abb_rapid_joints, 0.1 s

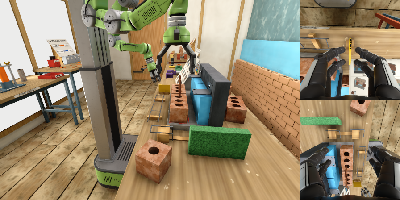R joints 28 -32 96 45 125 141 -84, 413 -377 1049, 0 0 -100, -100 -2 0, 106, tips 18 -61 146, 18 61 147, -18 61 147, -18 -61 147. L joints -21 -53 25 113 15 -78 -45, 278 154 851, 34 0 -94, 0 100 0, 24, tips 18 20 147, 18 -20 146, -18 -20 146, -18 19 146. Torso joints 829. Base. Camera 410 -947 1167, -16 90 -40, 99 16 -3
T_ROB_R: MoveAbsJ [28.3,-31.9,96.3,45.2,125.1,141.3,-84.2], vmax, fine, tool0;
T_ROB_R: g_MoveTo 106.1;
T_ROB_R: Set_thumb [18.4,-61.4,146.4];
T_ROB_R: Set_index [18.4,60.7,146.5];
T_ROB_R: Set_middle [-18.4,60.7,147.1];
T_ROB_R: Set_ring [-18.4,-61.0,147.0];
T_ROB_L: MoveAbsJ [-21.0,-52.9,24.6,113.4,14.6,-78.4,-45.1], vmax, fine, tool0;
T_ROB_L: g_MoveTo 23.7;
T_ROB_L: Set_thumb [18.5,20.0,146.8];
T_ROB_L: Set_index [18.4,-19.7,146.5];
T_ROB_L: Set_middle [-18.4,-19.7,146.5];
T_ROB_L: Set_ring [-18.4,19.5,146.4];
Set_torso [829.2];
Set_base [0.0,0.0,0.0];

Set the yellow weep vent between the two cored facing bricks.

T_ROB_R: g_MoveTo 106.6;
T_ROB_R: Set_thumb [18.4,-61.5,146.4];
T_ROB_R: Set_index [18.4,60.7,147.4];
T_ROB_R: Set_middle [-18.4,61.0,147.1];
T_ROB_R: Set_ring [-18.4,-61.2,146.9];
T_ROB_L: MoveAbsJ [-21.1,-51.2,23.3,110.7,13.5,-75.7,-45.5], vmax, fine, tool0;
T_ROB_L: g_MoveTo 23.9;
T_ROB_L: Set_thumb [18.4,19.9,147.0];
T_ROB_L: Set_index [18.4,-19.6,146.3];
T_ROB_L: Set_middle [-18.4,-19.7,146.3];
T_ROB_L: Set_ring [-18.4,19.8,146.4];
Set_base [-0.1,0.2,0.0];
